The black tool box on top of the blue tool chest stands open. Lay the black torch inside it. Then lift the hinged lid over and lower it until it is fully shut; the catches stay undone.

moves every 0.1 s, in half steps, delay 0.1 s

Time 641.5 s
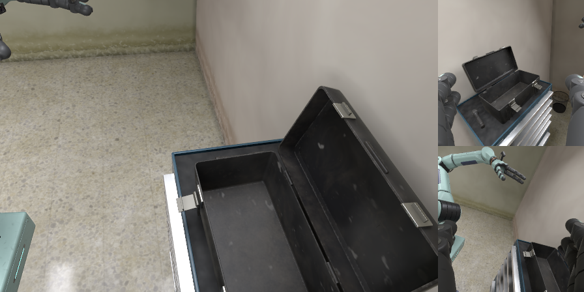C550 R448588261490519598594469516152t500408677i515590678m485590678e367567196 L428588390585516450449508415152t500592677i515409678m485409678e294624413

hold
L514512503t500496500i500504500m500504500
L535530507t500493500i500508500m500508500
L557548514t500490500i500510500m500510500
L572558519t500490500i500510500m500510500
L580562522t500491500i500510500m500510500
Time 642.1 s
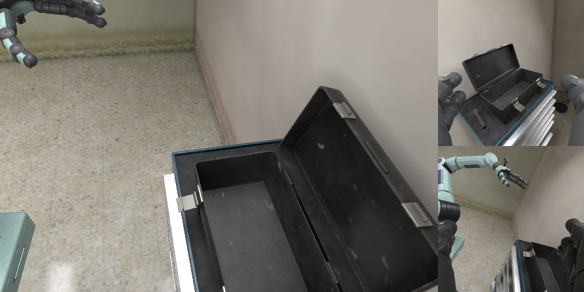C550 R448588261490519598594469516152t500408677i515590678m485590678e367567196 L438597393585516450448508415138t500581677i515421678m485421678e300624419

L584562526t500493500i500510500m500510500e558504546
L588562527t500494500i500510500m500510500e564506547
L588560529t500494500i500510500m500510500e568506545
L588558529t500493500i500511500m500511500e569506543
L588556529t500493500i500511500m500511500e573508541
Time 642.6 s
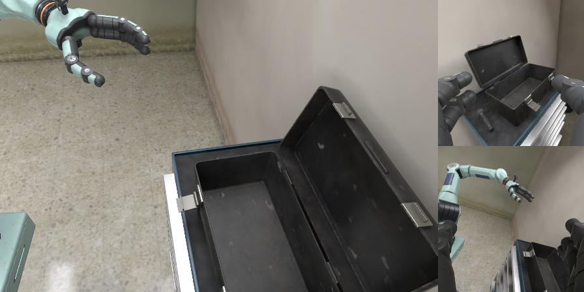C550 R448588261490519598594469516152t500408677i515590678m485590678e367567196 L462613400585516449448507415111t500570677i515437678m485437678e317626432

L590558527t500492500i500511500m500511500e575512538
L590560527t500492500i500511500m500511500
L584558524500494506500t500491500i500511500m500511500
L576554518501490514500t500491500i500512500m500512500
L563544513502486522500t500491500i500512500m500512500
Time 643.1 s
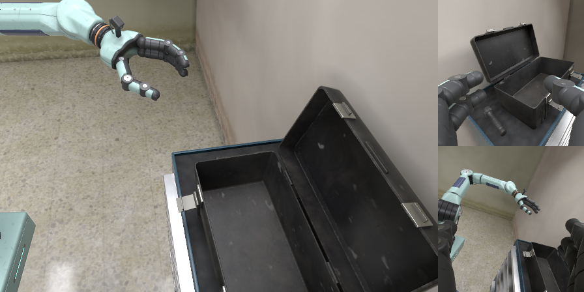C550 R448588261490519598594469516152t500408677i515590678m485590678e367567196 L484629407585520451449505414081t500557677i515454678m485454678e337627439

L551534510502482528500t500491500i500505500m500505500
L543528507502480532500t500491500i500505500m500505500
L536526505503480534500t500490500
L534526503503480536500t500490500
L532526504503480536500t500492498i500508498m500508498
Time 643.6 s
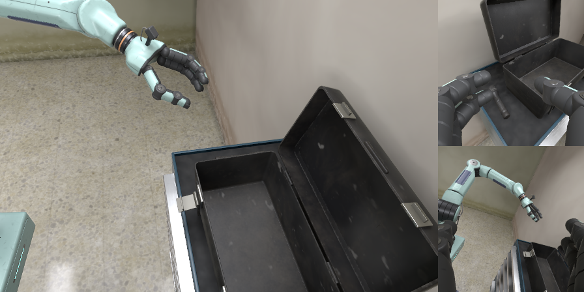C550 R448588261490519598594469516152t500408677i515590678m485590678e367567196 L496638409582545465464493407058t500542677i515462678m485462678e350600428

L532524502503482534500t500499500i500501500m500501500
L530522502502482532500t500497500i500501500m500501500e566434441
L528520504502482530500t500500501i500497501m500497501e561456453
L524520504502484528500t500499500i500498500m500498500e556472468
L524520502502486526500e555486480
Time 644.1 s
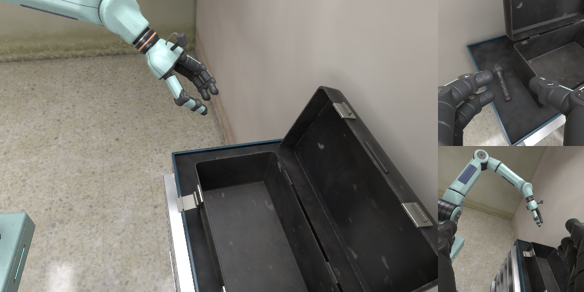C550 R448588261490519598594469516152t500408677i515590678m485590678e367567196 L504646410569569478483486402053t500539677i515463678m485463678e367586415

L524520500502486526500e555496490
L524522500502484526500e558508498
L526524500502484526500e562516503
L530530502502484528500e573528509
L534536501502484530500e583538512
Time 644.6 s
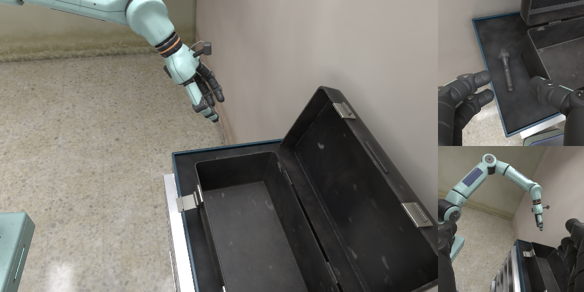C550 R448588261490519598594469516152t500408677i515590678m485590678e367567196 L510652410554583486499485401053t500538677i515463678m485463678e383589415

L542548501502486526500e590554517
L550562500502488522500e590570521
L554574500e578584530
L554576500e563592535
L544568501e547590535
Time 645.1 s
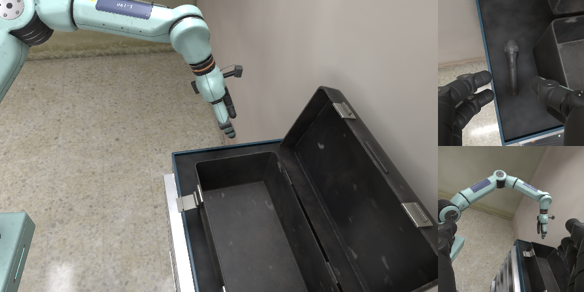C550 R448588261490519598594469516152t500408677i515590678m485590678e367567196 L523669411541591491509486401053t500538677i515463678m485463678e405608422

L534556499e538576525
L520532498e521548514
hold
hold
L498498500500500500500
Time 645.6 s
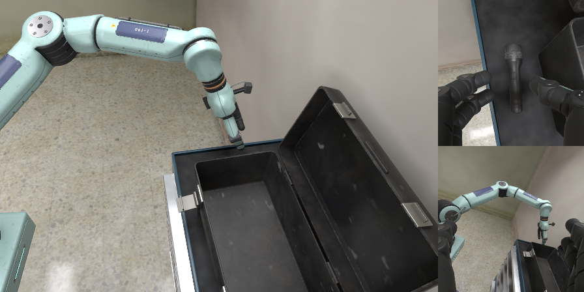C550 R448588261490519598594469516152t500408677i515590678m485590678e367567196 L527677410542590491509486401053t500538677i515463678m485463678e410619426

hold
hold
hold
L498496502
L496492506
L493490509500498498500
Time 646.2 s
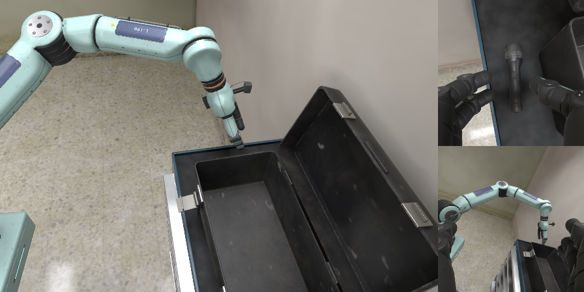C550 R448588261490519598594469516152t500408677i515590678m485590678e367567196 L527676411542590491509486401053t500538677i515463678m485463678e410619426

L491486511498498498500
L489482515498498498500
L487480519498498496500
L485476519498500496500
L482470521498500496500e472482506
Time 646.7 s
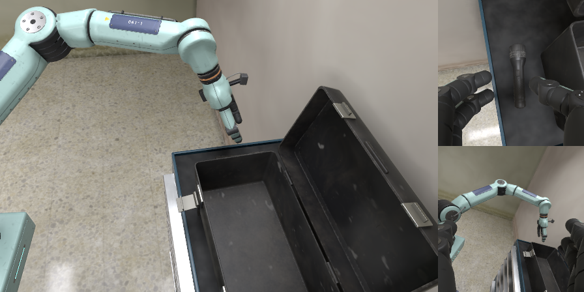C550 R448588261490519598594469516152t500408677i515590678m485590678e367567196 L524672415544589490510484402053t500538677i515463678m485463678e405617428

L480468524498498496500e468478504
L478466524498498494500e464478505
L476462524498498494500
L472458526498498494500
L470456526498498494500e458476503
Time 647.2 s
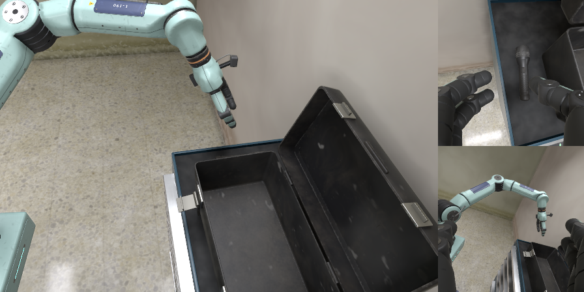C550 R448588261490519598594469516152t500408677i515590678m485590678e367567196 L518661422549586489511482402053t500538677i515463678m485463678e395611429

L470454526497500492500e458474501
L468452524497500492500e456472499
L466450523497498492500e456470495
L465448521499498492500e455470493
L463446519499500492500e455470491
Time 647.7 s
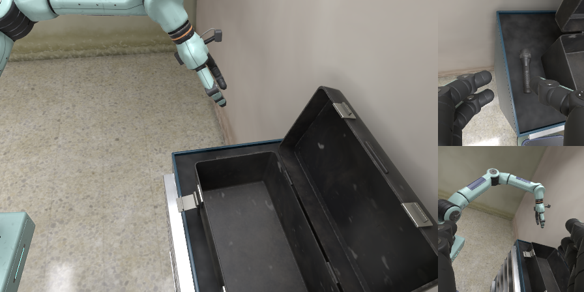C550 R448588261490519598594469516152t500408677i515590678m485590678e367567196 L510650428555583489511479403053t500538677i515463678m485463678e383604428

L463446517500500494500e455468487
L463446515502498494500e457466483
L465448511501498492500e456466481
L464448507501500492500e456466477
L466450503504500494500e460464475
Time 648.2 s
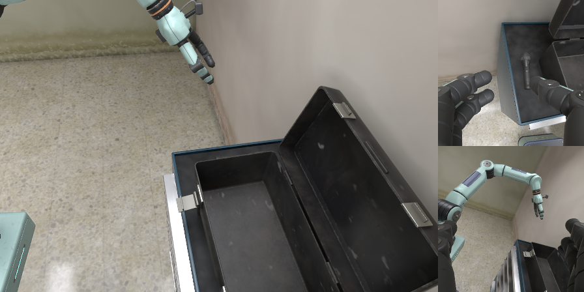C550 R448588261490519598594469516152t500408677i515590678m485590678e367567196 L500635431561579490511479403053t500538677i515463678m485463678e371595423

L470450498504500494500e464462471
L471454494504502496500e468462468
L473458492504502496500e471464464
L477460490504502496500e473464462
L479464486504500496500e479466459
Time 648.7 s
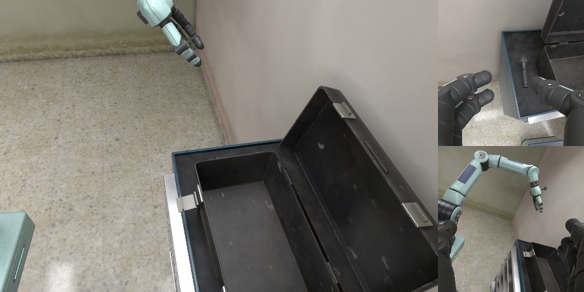C550 R448588261490519598594469516152t500408677i515590678m485590678e367567196 L493623431565576492509482402053t500538677i515463678m485463678e362585414

L483468481504500498500e483466459
L486474479504502500500e489468457
L492480479504502500500e493466456
L496486476504502500500e497470456
L498490476504502500500e501472456
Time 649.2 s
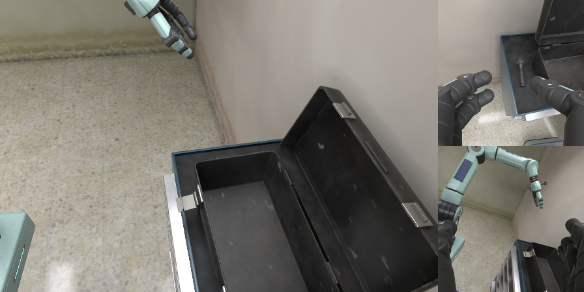C550 R448588261490519598594469516152t500408677i515590678m485590678e367567196 L489615426566575495508486401053t500538677i515463678m485463678e359576403

L500496476504502502500e505474456
L504500476e511474457
L508506475502502502500e515476459
L510512477502502504500e517480461
L510518479e521482462
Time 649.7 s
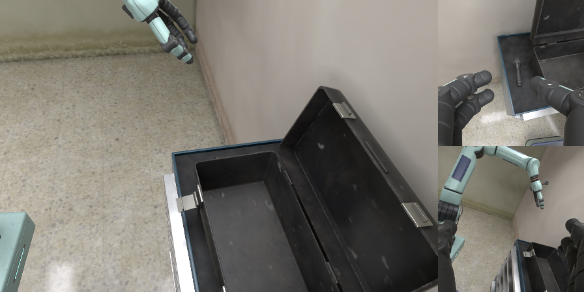C550 R448588261490519598594469516152t500408677i515590678m485590678e367567196 L490615419565576496506489401053t500538677i515463678m485463678e362569391

L512522479500500504500
L515526483500500506500
L517528483
L515532485500500504500
L513534487500500506500e528494478
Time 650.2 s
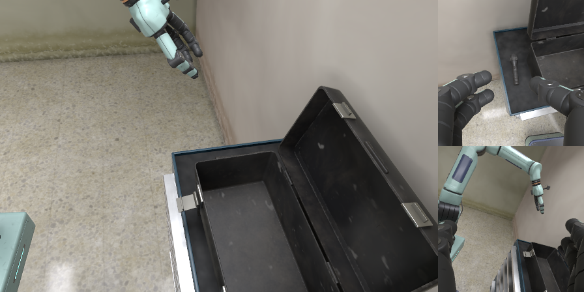C550 R448588261490519598594469516152t500408677i515590678m485590678e367567196 L494622414562578496506490401053t500538677i515463678m485463678e369566382

L515536491498500506500
L515540491498500506500
L515540491498500504500
L512538493498500504500
L510538495498498504500
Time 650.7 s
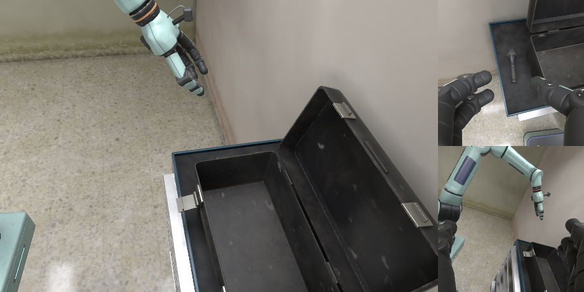C550 R448588261490519598594469516152t500408677i515590678m485590678e367567196 L498632411558581495507489401053t500538677i515463678m485463678e378565377

L510536497498498504500e524504494
L510534497498498504500e522504498
L508534497498498504500
L506532498498500504500
L506530500498500502500
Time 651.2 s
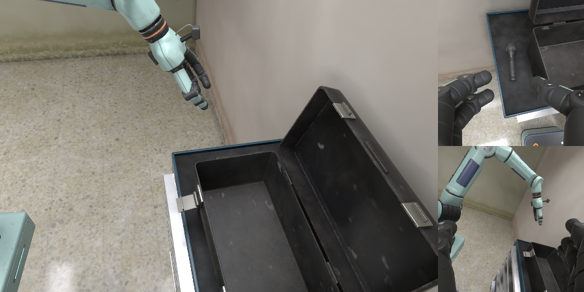C550 R448588261490519598594469516152t500408677i515590678m485590678e367567196 L500642410555584495509488401053t500538677i515463678m485463678e385566375

L506526500498498502500
L502522502498498502500
L502518500498500502500
L502514500
L502510500
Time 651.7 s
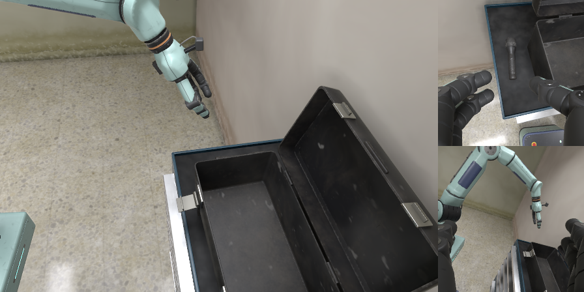C550 R448588261490519598594469516152t500408677i515590678m485590678e367567196 L501648410553585493509487401053t500538677i515463678m485463678e389567375

L502506500
hold
hold
L502502502498500502500t500499500
L520516502498500506500t500496500i500504500m500504500
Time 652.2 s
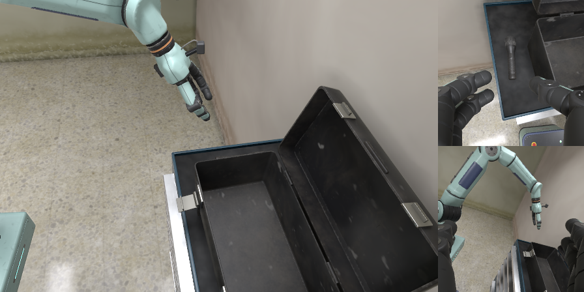C550 R448588261490519598594469516152t500408677i515590678m485590678e367567196 L501649410553585493509486401053t500538677i515463678m485463678e390567375

L540534503499500508500t500495500i500505500m500505500
L560552499499502514500t500495500i500505500m500505500
L566560499500502520500t500497499
L570570497498504524500t500488497i500509498m500509498e616568501
L568576497498504526500t500498500i500501500m500501500e610582522
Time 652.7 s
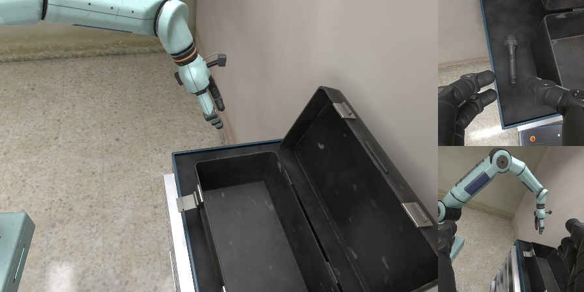C550 R448588261490519598594469516152t500408677i515590678m485590678e366567196 L514661410541591491510486401041t500532676i515468678m485468678e416578372

L560580497498504528500t500502501e599590531
L554578494498502526500i500497501m500497501e589596533
L547578490498502524500e582600526
L541580489498502520500
L531574490497502516500
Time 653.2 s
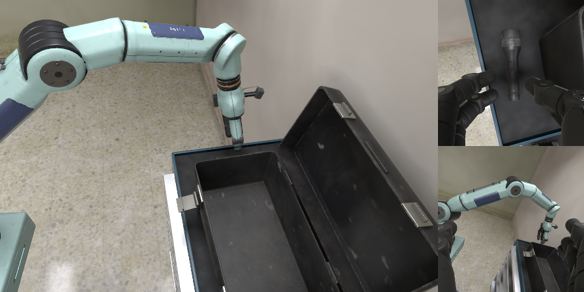C550 R448588261490519598594469516152t500408677i515590678m485590678e367567196 L528682409516598488510486401040t500532677i515470678m485470678e440605379

L523564490499502512500
L514548493498502506500
L508536493
L504520496
L502508498
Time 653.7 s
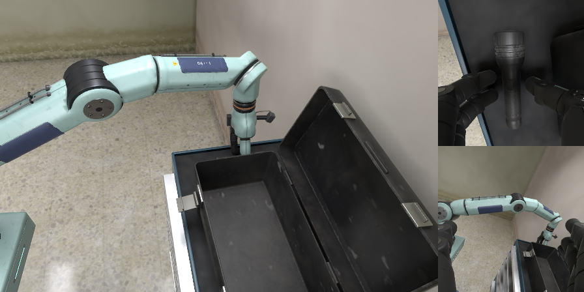C550 R448588261490519598594469516152t500408677i515590678m485590678e367567196 L533696407508599486510486402040t500532677i515469678m485470678e447617379

hold
hold
L502502500500500500500t500498500i500502500m500501500
Lt500495500i500505500m500504500
Lt500495500
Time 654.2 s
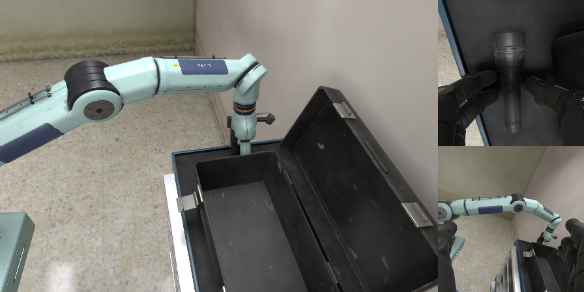C550 R448588261490519598594469516152t500408677i515590678m485590678e367567196 L533697407508599487510486402036t500530677i515471678m485471678e447617379

Lt500495500i500505500m500504501
Lt500495500i500505500m500504501
Lt500495500i500505500m500504500
L500502498t500495500i500505500m500505500
Lt500501500i500500499m500505500
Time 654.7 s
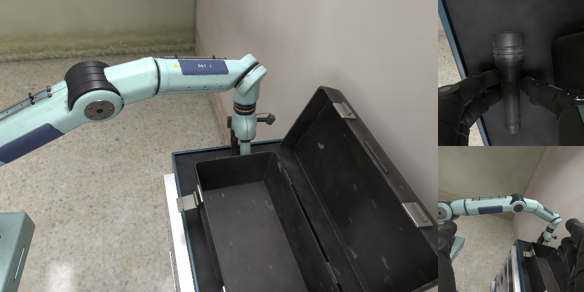C550 R448588261490519598594469516152t500408677i515590678m485590678e367567196 L533697407508599487510486402024t500523677i515477678m485476678e447617379

Lt500493497i500505498m500505498
Lt500481492i500514495m500512495
Lt500471486i500522492m500519492
Lt500470486i500523491m500521492
L500494502
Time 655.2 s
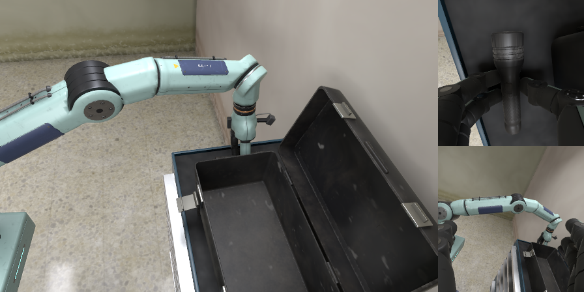C550 R448588261490519598594469516152t500408677i515590678m485590678e367567196 L533697406508599487510486402021t500521676i515479677m485478677e447617379

L496474504
L492450507502504500500t500472487m500522492
L482426503504512498500
L472410500506520498500
L461402493506526498500
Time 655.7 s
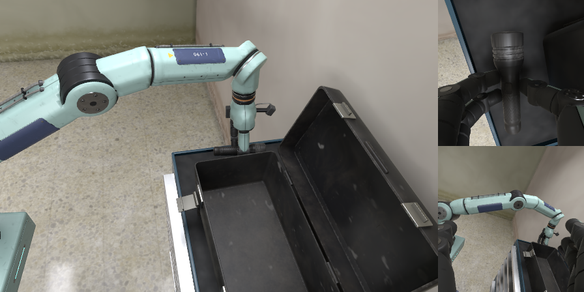C550 R448588261490519598594469516152t500408677i515590678m485590678e367567196 L529683407509599488502488401020t500521676i515478677m485478677e443609378

L455402483508532497500
L456408469508536497500
L460414453508536497500
L473426436508536497500
L488438425510538497500
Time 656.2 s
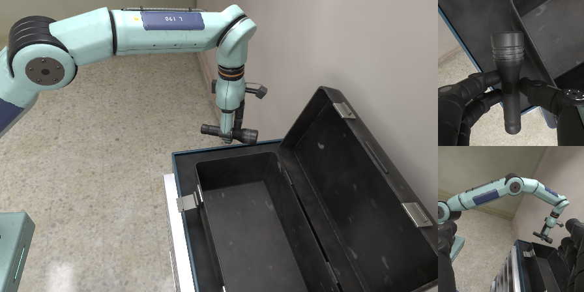C550 R448588261489519598594469516152t500408677i515590678m485590678e367567196 L519660398510599493471496404020t500521676i515478677m485478677e430590372

L504452415510538497500
L517464410508538497500
L527476408508538497500
L535486405508536497500
L541498403508536497500
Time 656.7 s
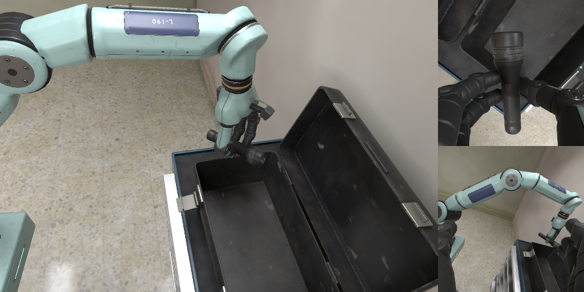C550 R448588261490519598594469516152t500408677i515590678m485590678e367567196 L524651374511599498440505420020t500521676i515479677m485478677e429587361

L545510404508536495500
L543524408508532495500
L536534417506526498500
L525538434504520498500
L513536457504514498500
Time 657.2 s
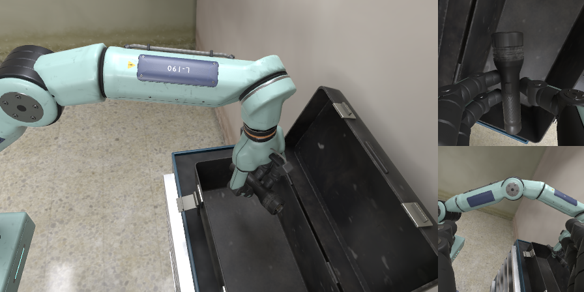C550 R448588260490519598594469516152t500408677i515590678m485590678e367567196 L535658351513599501421511440020t500521676i515479677m485478677e437593350

L504520478502508498500
L500506494
hold
hold
L499520492
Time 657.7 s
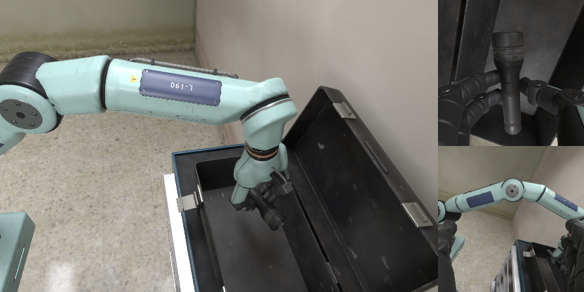C550 R448588261490519598594469516152t500408677i515590678m485590678e367567196 L535661349514599502419512443020t500521676i515479677m485478677e437593349

L501542486
L501560482
L501568486
L499576488
L499578492
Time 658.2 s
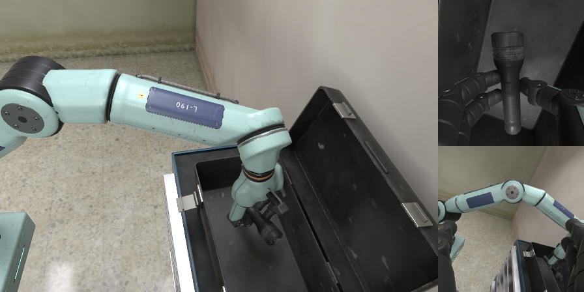C550 R448588261490519598594469516152t500408677i515590678m485590678e367567196 L536677345514599502419512443020t500521676i515479677m485478677e438595348

L500572494
L500562496
L500550498
L500540498
L498530500
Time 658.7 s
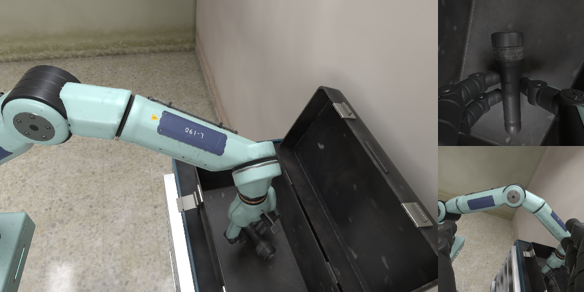C550 R448588261490519598594469516152t500408677i515590678m485590678e367567196 L536694344513599501419512442020t500521676i515479677m485478677e441598347

L498520500
hold
L500502500
hold
hold
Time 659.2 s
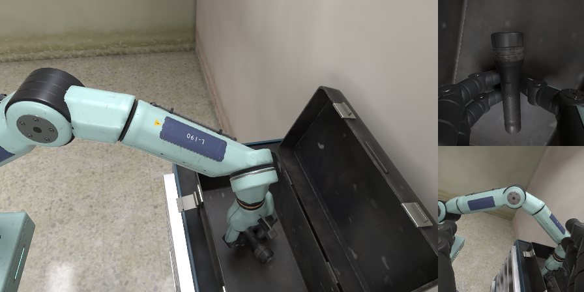C550 R448588261490519598594469516152t500408677i515590678m485590678e367567196 L535696344514599501419512442021t500522676i515478677m485478677e442599347

Lt500479491i500518494m500517494
L500498500t500493497i500506498m500506498
Lt500501500i500499500m500499500
hold
L500498500i500499500m500499500
Lt500500499
Lt500502500i500498500m500497500
Lt500507500i500493500m500493500
Lt500512500i500490500m500490500
R500498500 L500498502t500509500
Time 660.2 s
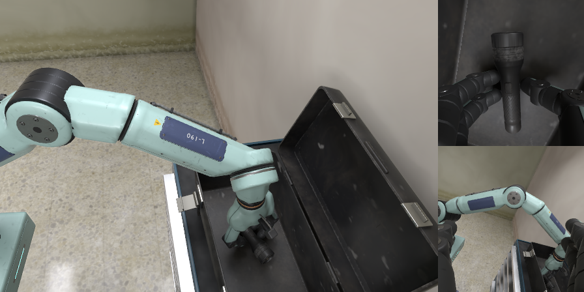C550 R448588261490519598594469516152t500408677i515590678m485590678e367567196 L535695344514599501419512443034t500528676i515472678m485472678e442599347

R500490500e500490500 L500490502e500488496
R500474500e500474500 L500474500e500472496
R498458500e500460500 L500458498e498458498
R498450500e500456500 L500450500e498454500
R500448500e500456500 L500448500e498454500
